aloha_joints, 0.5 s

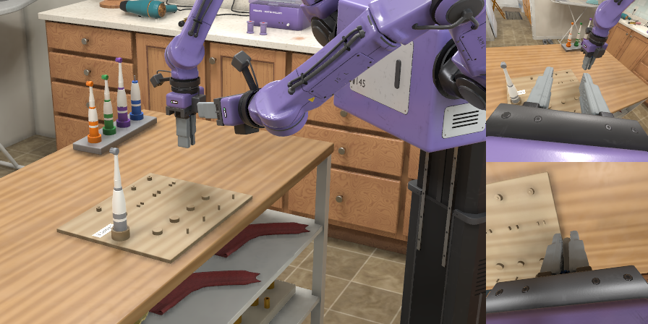R joints 150 11 -13 122 2 -31 -130, 411 -345 101, 0 0 -100, -81 -59 -1, 13. L joints 138 23 29 114 87 -45 47, 480 -37 282, 15 -96 -25, -99 -15 -1, 42. Torso joints 786. Base. Camera 1079 1251 742, -42 -83 -37, -89 45 0
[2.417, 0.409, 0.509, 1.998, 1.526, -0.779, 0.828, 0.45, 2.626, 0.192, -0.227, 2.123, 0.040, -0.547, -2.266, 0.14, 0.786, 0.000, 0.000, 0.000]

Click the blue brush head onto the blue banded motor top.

[2.418, 0.408, 0.510, 1.998, 1.525, -0.779, 0.830, 0.45, 2.709, 0.432, -0.498, 1.910, -0.028, -0.754, -2.472, 0.07, 0.786, 0.000, 0.000, 0.000]
